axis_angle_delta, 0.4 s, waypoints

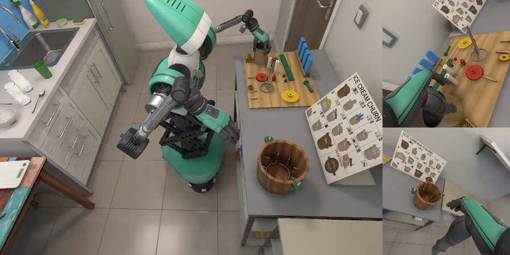R 348 -414 369, 0 0 -100, 100 -1 0, 96, tips 15 -12 123, 21 106 124, 4 106 125, -13 107 122, -28 104 102. L 374 411 123, 1 0 -100, -97 25 -1, 59, tips 15 -12 127, 26 -83 129, 7 -91 127, -10 -40 61, -22 -40 55. Base. Camera 483 -841 1004, -30 53 -80, 93 34 -13

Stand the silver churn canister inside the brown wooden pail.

right position: 0.0 0.0 0.0
left position: 0.0 0.2 2.3; rotation: 0.04 -0.03 1.00 0.4; gripper: 9.6; thumb: 0.0 2.4 -0.4; index: -0.2 -2.3 -0.5; middle: 0.0 -1.6 -0.2; ring: 0.0 0.0 0.5; little: 0.0 0.0 0.3
base: 0.0 0.0 0.0
